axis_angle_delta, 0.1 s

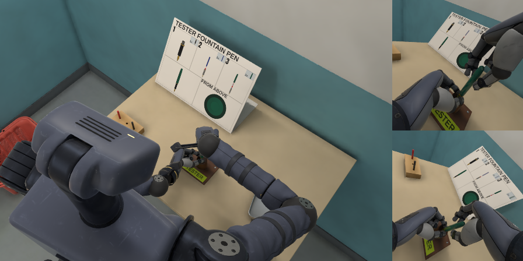R 491 6 136, 0 -1 -100, 86 51 -1, 19, tips 14 29 124, 24 64 126, 6 63 125, -10 41 65, -22 39 59. L 489 11 63, 58 -65 -50, -74 -67 0, 0, tips 15 -36 124, 16 -56 126, 7 -45 63, -10 -44 55, -22 -42 51. Base. Camera -85 -262 1274, 47 24 -85, 45 -89 0

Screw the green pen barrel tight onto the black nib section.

right position: 0.0 0.0 0.0; rotation: 0.02 0.01 1.00 22.5; gripper: 1.9; thumb: 0.1 0.1 0.0; index: 0.0 -0.1 0.0; middle: 0.0 0.0 0.1; ring: 0.0 0.0 0.0; little: 0.0 0.0 0.0
left position: 0.0 0.0 0.0; rotation: -0.47 0.88 0.03 0.1; thumb: 0.4 -1.9 -0.7; index: 0.4 2.3 -1.0; middle: 0.0 -0.1 -0.1; ring: 0.0 0.0 0.0; little: 0.0 0.0 -0.1
base: 0.0 0.0 0.0
